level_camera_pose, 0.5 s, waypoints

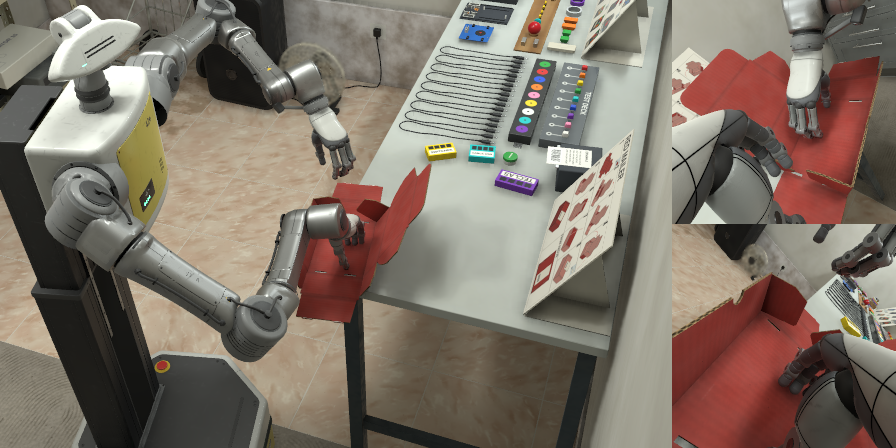R -35 1401 1453, 14 99 -1, 21 -2 98, 66, tips 12 11 134, 24 93 135, 6 93 135, -11 95 131. L -73 1279 1641, -1 100 1, -63 -1 78, 49, tips 13 -18 134, 25 -83 135, 7 -84 135, -11 -84 131. Base. Camera 2240, -3 67 74, 100 4 0
R491850613514599499521498598066t500500500i500500500m500500500r500500500 L482820660499600501437499578049t500500500i500500500m500500500r500500500 B500500500

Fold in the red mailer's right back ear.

R495852607514599498526498596067t499499500i501500500 Lr500499500
